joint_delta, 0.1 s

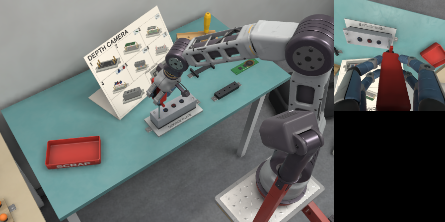R joints -24 6 119 -6 36 -73, 765 193 214, 33 9 -94, -21 98 2, 33, tips 19 -21 146, 18 28 145, -18 25 146, -18 -26 146. Torso joints 333. Camera 92 653 1150, 50 -36 -79, -59 -81 0

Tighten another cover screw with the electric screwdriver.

R500504504499495501485t499528487i502457479m502457476r502543478
